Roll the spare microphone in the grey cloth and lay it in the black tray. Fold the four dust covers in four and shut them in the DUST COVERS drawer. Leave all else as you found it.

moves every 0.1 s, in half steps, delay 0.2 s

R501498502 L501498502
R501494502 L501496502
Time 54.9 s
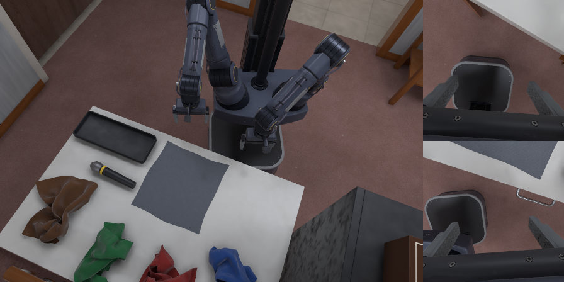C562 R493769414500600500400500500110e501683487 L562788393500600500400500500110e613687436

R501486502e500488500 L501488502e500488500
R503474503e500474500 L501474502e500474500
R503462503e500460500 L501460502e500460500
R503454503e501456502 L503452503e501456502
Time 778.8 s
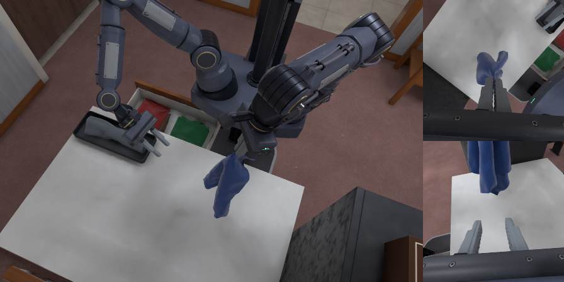C562 R473727359570557457447500415037e439650449 L525665328479598496478500597003e596623381

hold
hold
hold
hold
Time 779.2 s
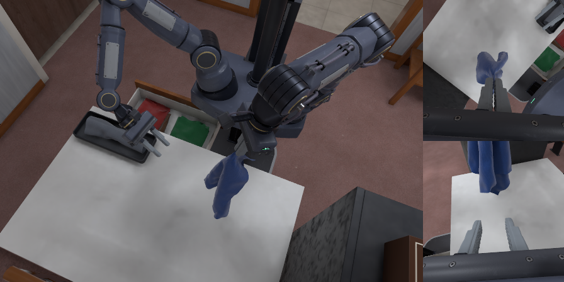C562 R473727359570557457447500415037e439650449 L525665328479598496478500597003e596623381

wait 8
R504502500499498498500 L504498505499512498500
R506504500 L507498506499522496500
R506504498499498498500 L507498506497526497500
R507504497497496499500 L507498506497528497500
R508504499497496497500 L507498508497528497500
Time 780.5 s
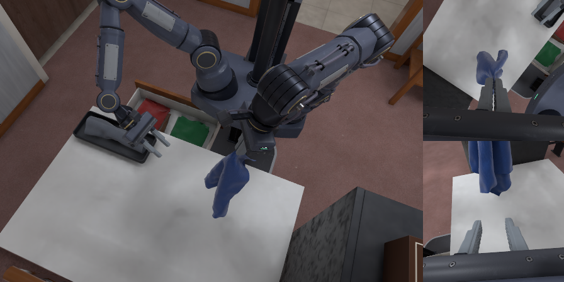C562 R473728358571556458448500414037e438651448 L526665329480598497489501599003e596623381

R508504499499496496500 L505498507499528496500
R506502498499496496500 L505498507499528496500
R506504498 L507498506499526496500
R506504498499496498500 L507498506497526497500
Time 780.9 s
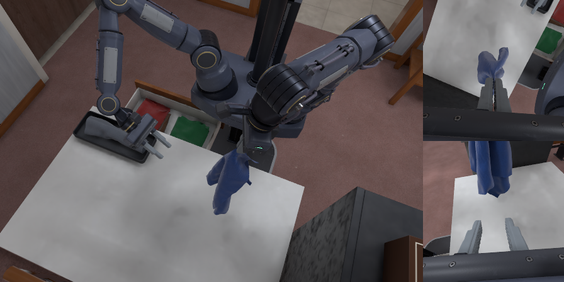C562 R474729358573554459451500413037e436654447 L526665330483598499510502599003e596624379

R507504497499496496500 L507498506497528497500
R507504497499496496500 L507498506497528497500
R508504499499496496500 L507498506499528496500
R506502498497496499500 L507498508499528496500
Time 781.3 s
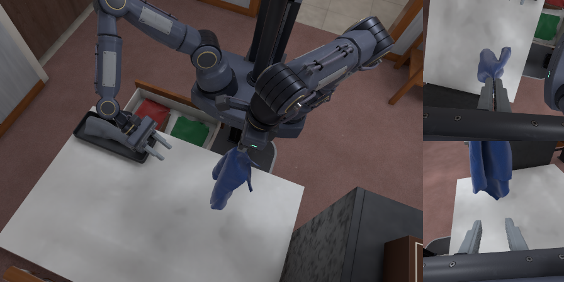C562 R475730357576552460453501412037e434656445 L527664331485599500529504596003e596624379

R506504498497498499497 L507498506499526496500
R507504497499498496497 L507498506497526497500
R507504497499496496497 L507498506497528497500
R506504498 L507498506497528497500
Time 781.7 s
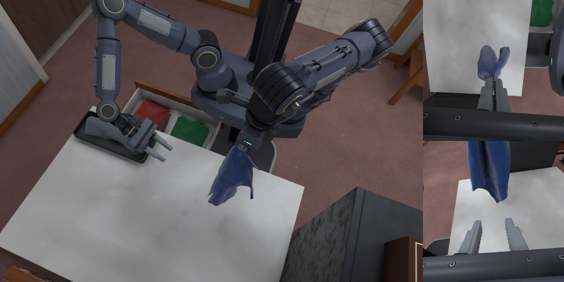C562 R476731356578550461455501411034e433659444 L528664332488599502546504588003e595624378

R506504500499496498500 L507498506499526496500
R508504499499496496500 L507496506499528496500
R507504497499496496500 L507498506497528497500
R506502498497496499500 L507498506497526497500
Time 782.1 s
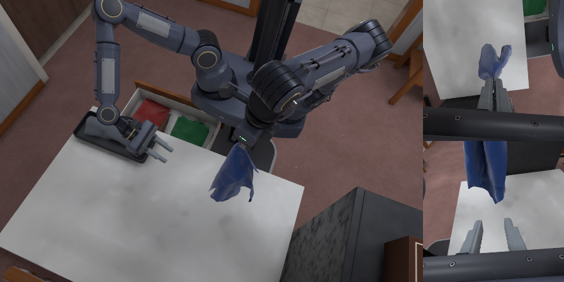C562 R477732355580548463458501409034e431661443 L529664333491600502563504577003e595625377

R506502498497496499500 L507498506499526496500
R507504497499496496500 L507498506499528496500e493500503
R507506497 L507498506497528497500
R506504500499496496500 L507496506497526497500
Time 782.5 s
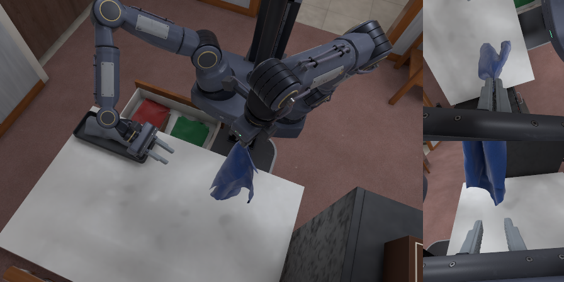C562 R478733355582546465460500408034e430664441 L529664333494600502577503564002e595625377

R506502500 L507498506499526496500
R506504498497496499500 L506498504499528496500
R507504497499496498500 L507498506499528496500
R507504497499496496500 L507498506497528499500
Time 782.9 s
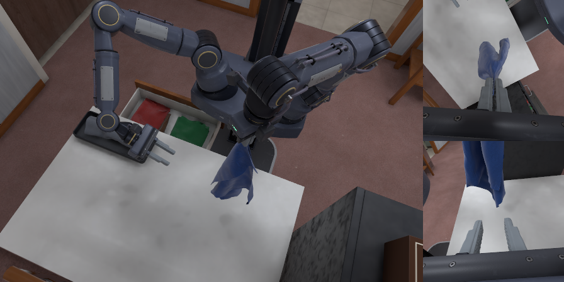C562 R479734354583544467463500407034e429666440 L530664334497600502588502547002e594625378

R507504497499498496500 L507498506497528497500
R506504498497498497500 L507498506497526497500
R506502498499496498500 L507498506499526496500
L506498504499516498500
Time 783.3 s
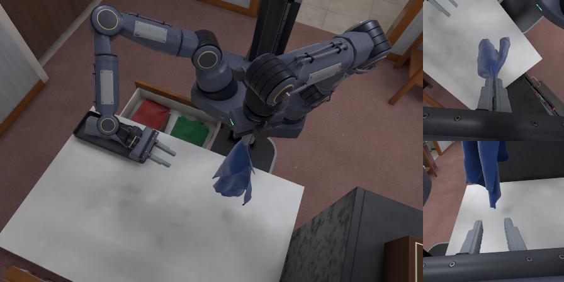C562 R480736353585542468465500406034e428669438 L531664335499600500596501530002e595625378

R504498500 L504498500500506500500
L503498501
hold
hold
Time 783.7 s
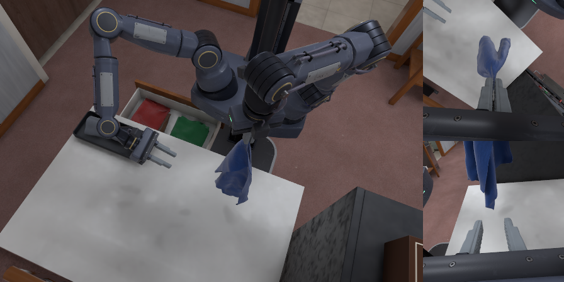C562 R480736353586541469466500406034e428670437 L531663335500600500597500522002e595625377

hold
hold
hold
hold
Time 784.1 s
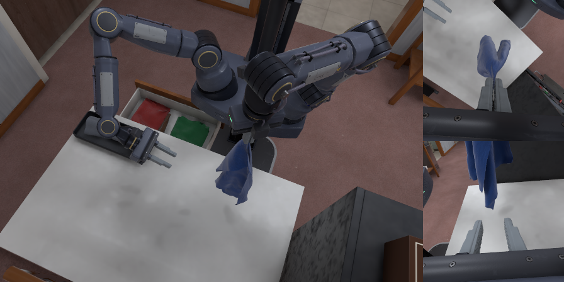C562 R480736353586541469466500406034e428670438 L531663335500600500597500522002e595625377

hold
hold
hold
hold
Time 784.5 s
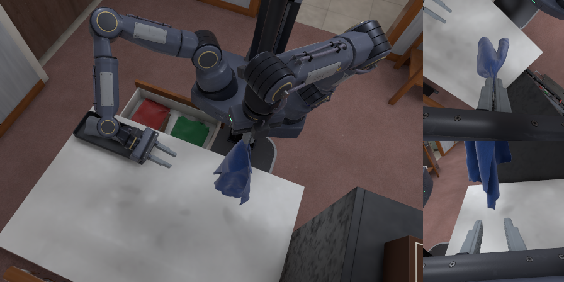C562 R480736353586541469466500406034e428670438 L531663335500600500597500523002e595625377

hold
hold
hold
hold
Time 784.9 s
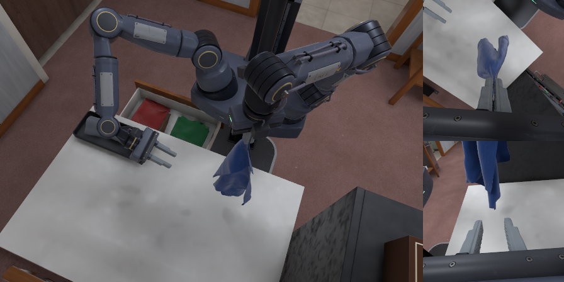C562 R480736353586541469466500406034e428670438 L531663335500600500597500523002e595625377

hold
hold
hold
hold
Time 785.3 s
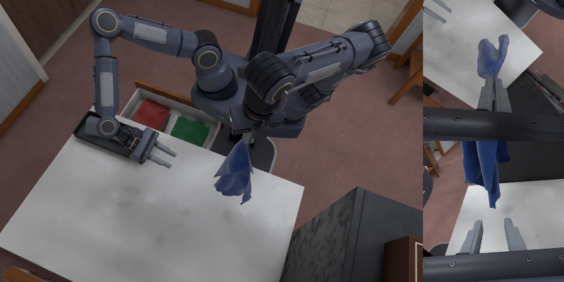C562 R480736353586541469466500406034e428670438 L531663335500600500597500523002e595625377

hold
hold
hold
hold
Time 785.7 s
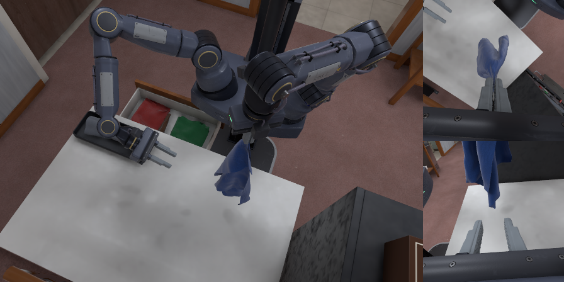C562 R480736353586541469466500406034e428670438 L531663335500600500597500523002e595625377

hold
hold
hold
hold
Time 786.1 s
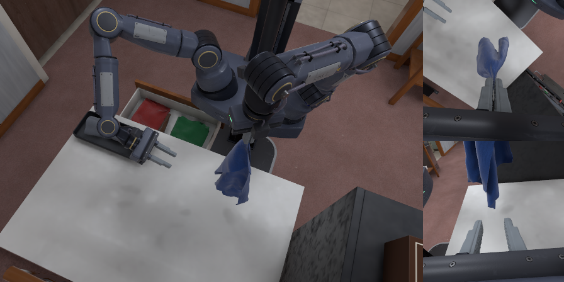C562 R480736353586541469466500406034e428670438 L531663335500600500597500523002e595625377

hold
hold
hold
hold
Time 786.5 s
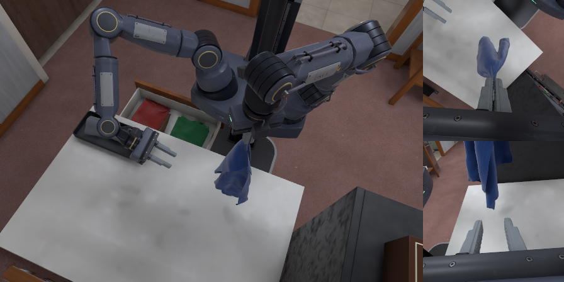C562 R480736353586541469466500406034e428670438 L531663335500600500597500523002e595625377

hold
hold
hold
hold
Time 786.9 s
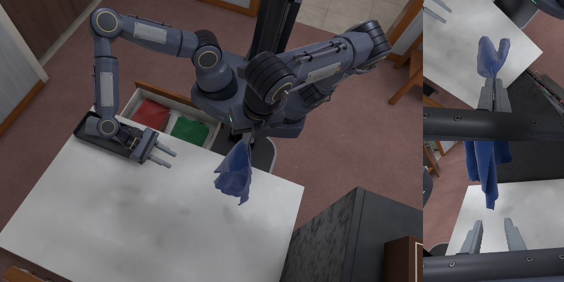C562 R480736353586541469466500406034e428670438 L531663335500600500597500523002e595625377

hold
hold
hold
hold
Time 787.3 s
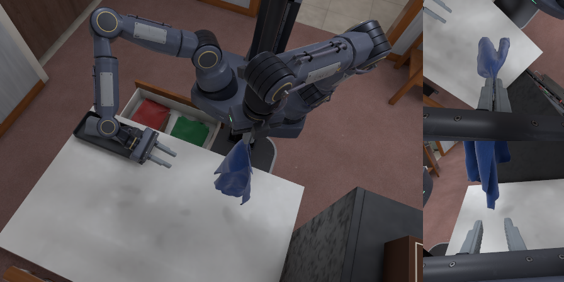C562 R480736353586541469466500406034e428670438 L531663335500600500597500523002e595625377

hold
hold
hold
hold
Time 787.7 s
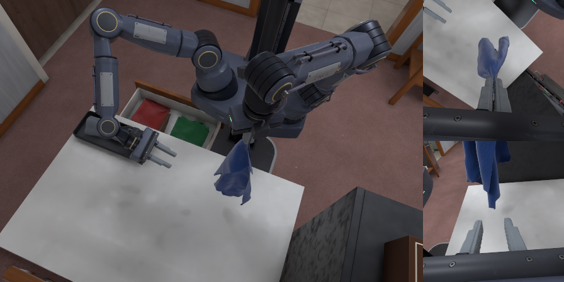C562 R480736353586541469466500406034e428670438 L531663335500600500597500523002e595625377

hold
hold
hold
hold
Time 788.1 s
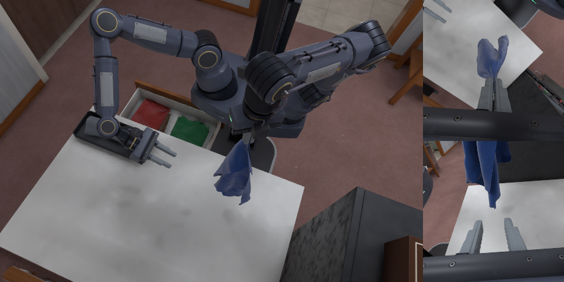C562 R480736353586541469466500406034e428670438 L531663335500600500597500523002e595625377

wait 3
R525504493502490493497
R547508484506480487500
R560510477508474486500
R560510477508474486496
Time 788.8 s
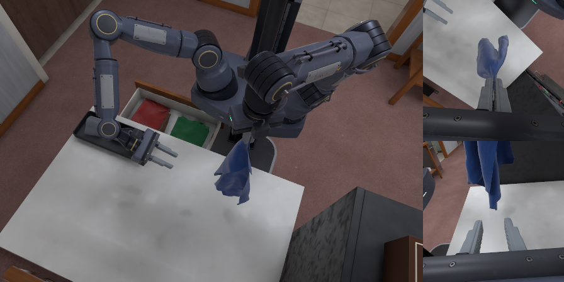C562 R484737351589538476472503404033e427674432 L531663336500600500597500523002e595625377

R560510479509474486500
R557510480509474486500
R557508480508474486500
R557508480508474486496
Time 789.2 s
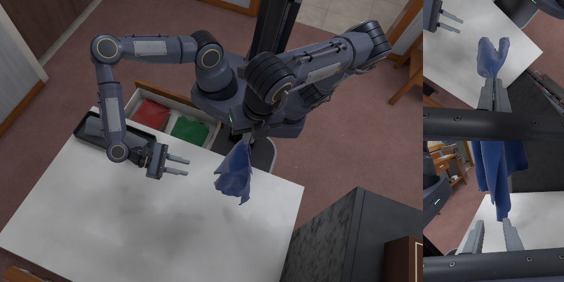C562 R496739347596529495492511401029e429683417 L531663335500600500597500523002e595625377

R557508480508474486500
R553508482508476486500
R536506488505484490500
hold
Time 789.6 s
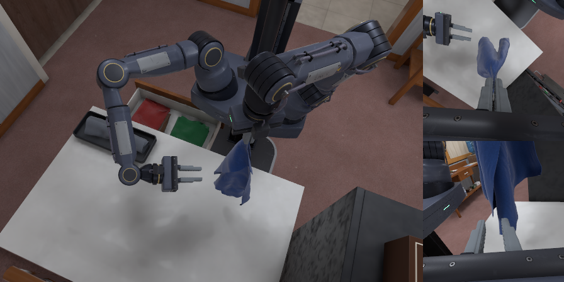C562 R506741342597519514511517402025e435693402 L531663335500600500597500523002e595625378

hold
hold
hold
hold
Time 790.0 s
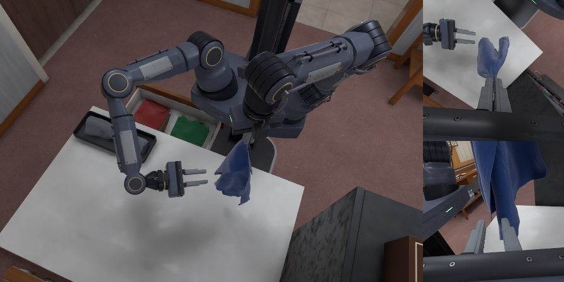C562 R508741342597517517514517403025e436695400 L531663336500600500597500523002e595625378

R500498500
hold
hold
hold
R512500504
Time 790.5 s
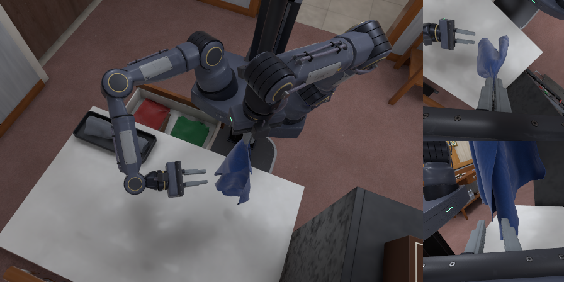C562 R508741342597517517514517402025e436695400 L531663335500600500597500523002e595625378

R524502508500500500497
R534502510
R534504510
R531504509
R531504509
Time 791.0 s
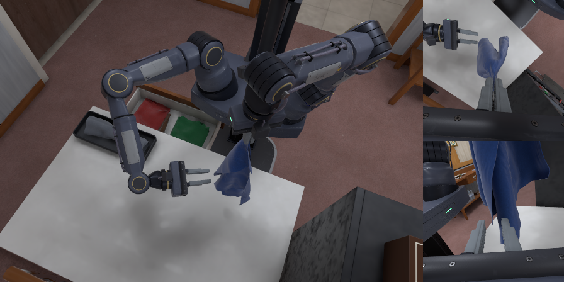C562 R513742343597517517514517403025e436695399 L531663335500600500597500523002e595625378

R533504509500500500497
R531504509
R520502507
hold
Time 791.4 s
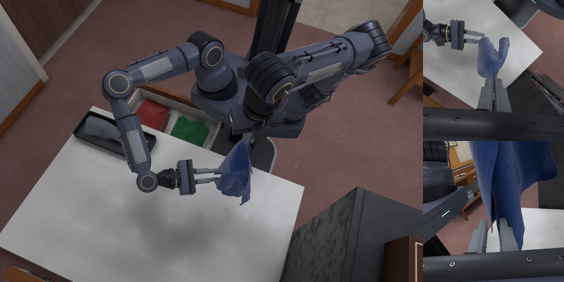C562 R519743344597517517514517403019e437695398 L531663335500600500597500523002e595625378

hold
hold
hold
hold
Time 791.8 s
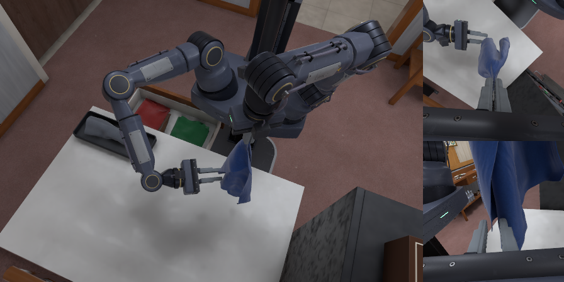C562 R521743345597517517514517403019e437695398 L531663335500600500597500523002e595625378

hold
hold
hold
hold
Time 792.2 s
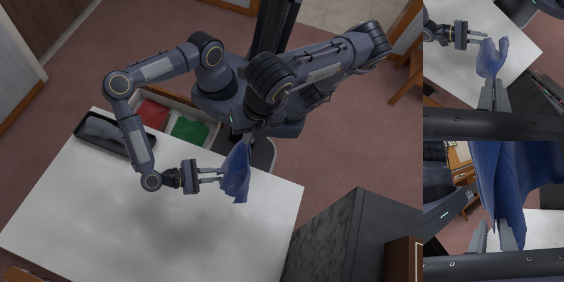C562 R520743345597517517514517403019e437695398 L531663335500600500597500523002e595625378

hold
hold
hold
R503498501501500502481
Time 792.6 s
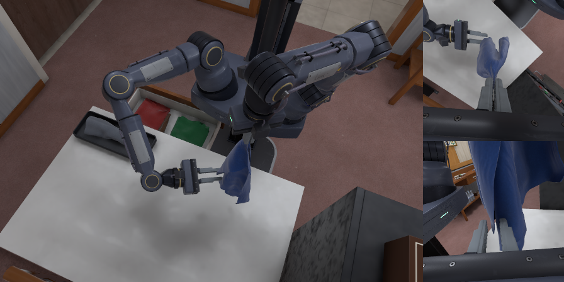C562 R520743345597517517514517403019e437695398 L531663335500600500597500523002e595625378

hold
hold
hold
hold
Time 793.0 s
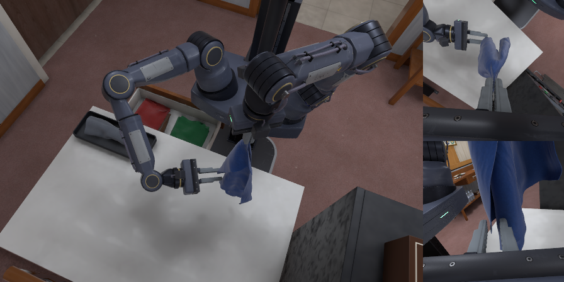C562 R521743345597518517514518403019e437695398 L531663335500600500597500523002e595625378

hold
hold
hold
hold
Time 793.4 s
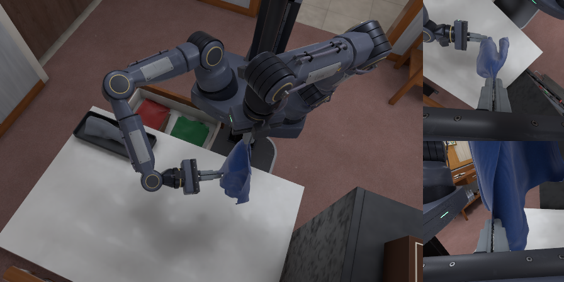C562 R521743345597518517514518403002e437695398 L531663335500600500597500523002e595625378

hold
hold
hold
hold
